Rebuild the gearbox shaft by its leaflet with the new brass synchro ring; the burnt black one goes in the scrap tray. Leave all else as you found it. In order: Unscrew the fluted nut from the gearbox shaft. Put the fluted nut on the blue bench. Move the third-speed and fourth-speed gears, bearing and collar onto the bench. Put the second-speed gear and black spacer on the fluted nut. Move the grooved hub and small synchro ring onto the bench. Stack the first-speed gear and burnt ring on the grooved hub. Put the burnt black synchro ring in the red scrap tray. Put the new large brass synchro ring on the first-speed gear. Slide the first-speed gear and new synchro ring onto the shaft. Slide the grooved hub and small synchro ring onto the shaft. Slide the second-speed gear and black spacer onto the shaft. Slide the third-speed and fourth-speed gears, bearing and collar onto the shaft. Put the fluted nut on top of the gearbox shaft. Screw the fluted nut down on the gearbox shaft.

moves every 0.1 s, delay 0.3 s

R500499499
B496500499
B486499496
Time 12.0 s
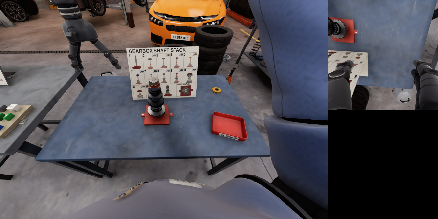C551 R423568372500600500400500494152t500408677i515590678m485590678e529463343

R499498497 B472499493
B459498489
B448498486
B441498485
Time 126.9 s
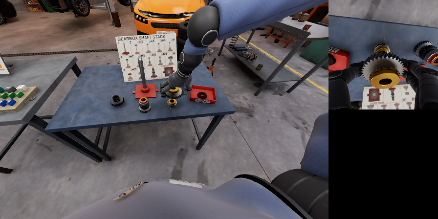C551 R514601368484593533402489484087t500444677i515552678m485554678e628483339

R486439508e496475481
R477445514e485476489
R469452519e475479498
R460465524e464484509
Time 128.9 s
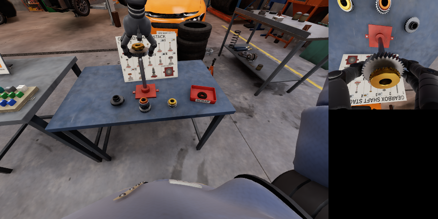C551 R469564398484593533402489484087t500444677i515552678m485554678e586463344

R499511498e499507506
R499512498e500508506
R499512498e500508507
R500514498e500510508
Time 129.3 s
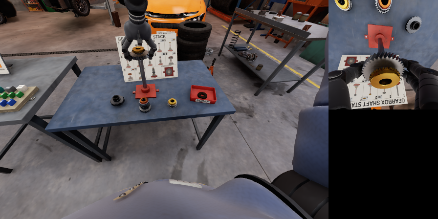C551 R468570398484593533402489484087t500444677i515551678m485554678e585466346

R500517498e500511509
R500527499e498516511
R499535498e497520514
R499540498e496523516
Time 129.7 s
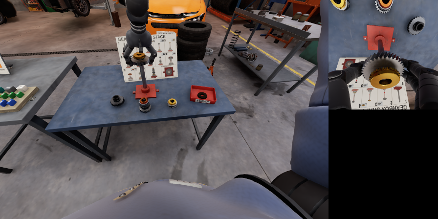C551 R468578398484593534402489484087t500443677i515551678m485554678e584470349

R500540499e496524517
R499540499e496525517
R499540498e495526516
R499540498e495526515
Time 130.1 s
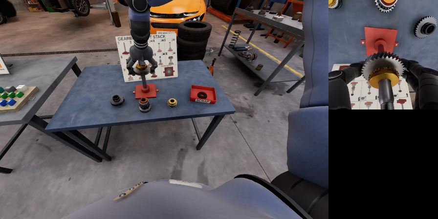C551 R468596398484593534402489484087t500443677i515551678m485554678e582478355

R499538498e495525514
R500528498e497520511
R500517499e498514507
R500509499e499510505
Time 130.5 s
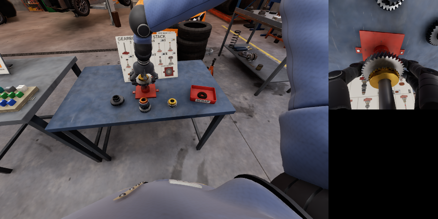C551 R468614398484593534402489484087t500443677i515551678m485554678e579489362

R499508499t500520498i500483498m500481498e500508504
R499504499t500507500i500494500m500494500e500505502
Rt500499500i500501500m500501500e501502501
Rt500498500i500503500m500502500
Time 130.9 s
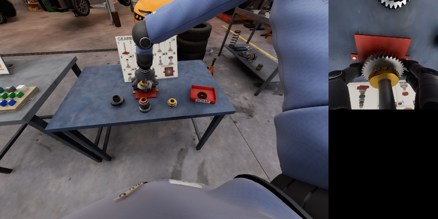C551 R468622398484593534402489484087t500443676i515551678m485554678e578493364

Rt500497500i500504500m500503500
Rt500497500i500504500m500504500
Rt500492500i500510500m500508500
Rt500495500m500506500
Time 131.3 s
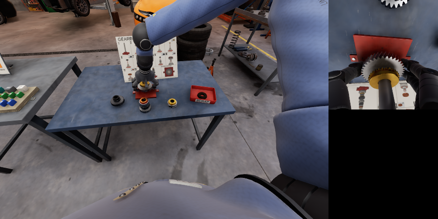C551 R468622398484593534402489484093t500440676i515554678m485556678e578493364

Rt500498500
hold
hold
hold
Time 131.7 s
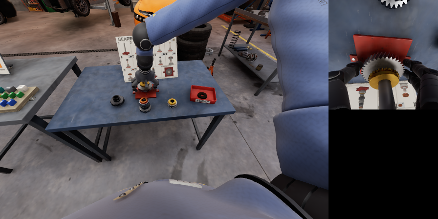C551 R468622398484593534402489484106t500435676i515563678m485563678e578493364

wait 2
R500495495t500496500i500504500m500504500
R501489490
R502482485
R503477480m500502500
R504469473e509478487
R507465467t500507500i500497500m500496500e511473483
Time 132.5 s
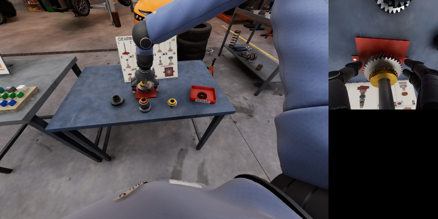C551 R469618395484593534402489484113t500431676i515567678m485566678e579491363

R515466467t500513500i500489500m500489500e519475481
R524471469i500489500m500489500e528481482
R536481474499500499500t500507500i500489500m500488500e537488482
R544489479t500503500i500489500m500489500e544495483
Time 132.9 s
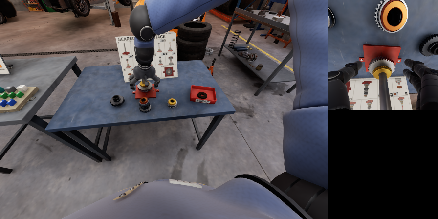C551 R473605383484592534402489484103t500438677i515563678m485563678e585480356

R548496483t500503500i500495500m500495500e549501483
R549500485499500498500t500505500i500495500m500496500e550505484
R549504486t500499500i500496500m500496500e549509483
R547509487t500508500i500489499m500489499e547512484
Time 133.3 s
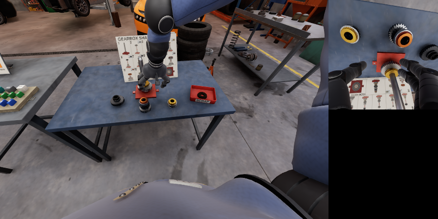C551 R490600374484593534402489484083t500445677i515550678m485550678e602476349

R538517489499500499500t500502500i500499500m500499500
R528525492t500511499i500495499m500495499
R516528495t500501500i500504500m500504500
R508524497t500499500
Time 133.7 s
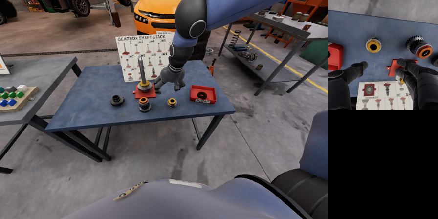C551 R509604369485593533402490484071t500450677i515543678m485543678e620481343

R502514498e499509505
R500505498500500499500
hold
hold
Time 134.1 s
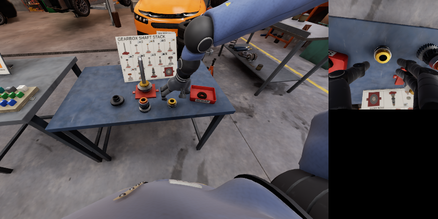C551 R514614368485593533402490484073t500452676i515547678m485546678e623488345

hold
R499506500
R498514499t500504500i500496500m500496500
R498522499t500505500i500495500m500495500
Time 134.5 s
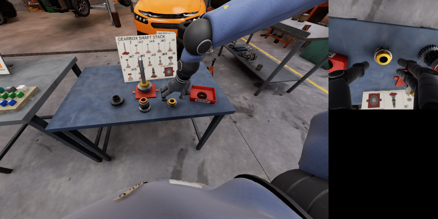C551 R514614368486593533402491484073t500451676i515547678m485547678e623487345

R498523500t500505500i500495500
R499520499i500498500
R499512499t500508499i500494499m500494499e500510505
R499505499t500503500i500498500m500498500
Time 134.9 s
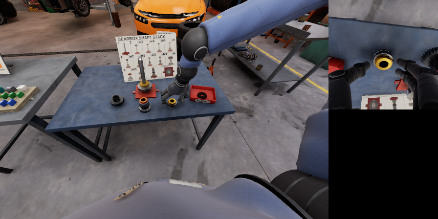C551 R514623368486594532402491484065t500455676i515543678m485543678e621493350

Rt500503500i500497500m500497500
Rt500510501i500490501m500490501
R499501499t500502500i500498500m500498500
Rt500509498i500494499m500494499
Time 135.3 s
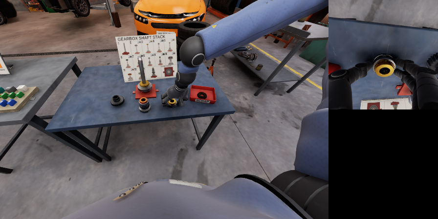C551 R514626368487593533402492484058t500459676i515540678m485540678e619495351

Rt500518495i500487497m500488497
Rt500524493i500482495m500483495
Rm500483496
Rt500525493i500480495m500481495
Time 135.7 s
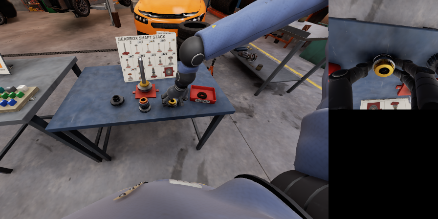C551 R514626368487594533402492484051t500463676i515536678m485536678e619494351

hold
hold
R498495498
R498487498
R499473499
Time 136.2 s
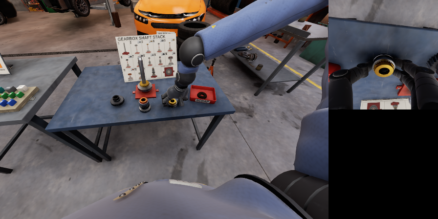C551 R514626368487594533402492484049t500463675i515535678m485535677e619494351

R500460499e514478480
R499448499e514471474
R499442499e514469471
R499440499e514471470
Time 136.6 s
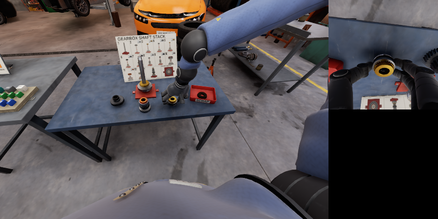C551 R514617367486593533402491484049t500464676i515535678m485535677e622489346

R499440499e513472470
R498440500e511474471
R496440502e507476473
R491442505e501477478
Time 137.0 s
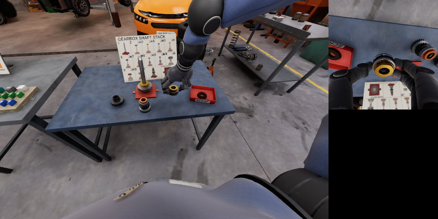C551 R514593367486593533402491483049t500464676i515535678m485535677e627476334

R484444509e493478484
R476450515e482479492
R468458521e472482501
R460472526e463487512
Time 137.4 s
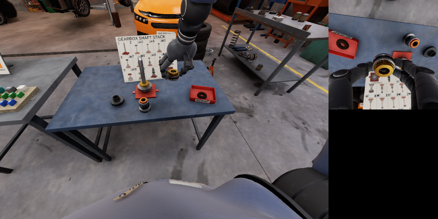C551 R511570370486593533402491484049t500464676i515535678m485535677e626465325

R455483529e458491518
R453493531e455496522
R453498531e455500523
R453501531e455503523
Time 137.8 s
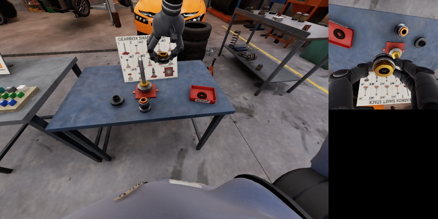C551 R495558381486594532402491484049t500464676i515535678m485535677e611458329

R455501529e457505521
R463501524e465505516
R473500517e475505512
R486499509e487504507
